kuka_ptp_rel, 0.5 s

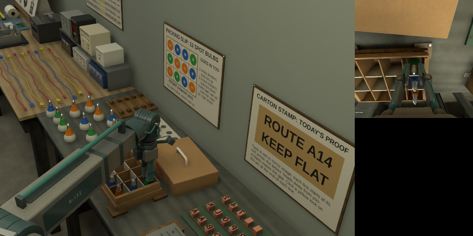R joints 12 91 60 58 0 -91 28, 615 -119 901, 0 0 -100, -64 -77 0, 21. Torso joints 627. Base. Camera -489 -583 1868, 81 26 -52, 32 -95 2

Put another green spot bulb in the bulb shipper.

PTP_REL {A1 -0.05, A2 1.02, A3 -0.2, A4 -0.2, A5 0.00, A6 -1.01, A7 0.05}
GRIP(28.5)
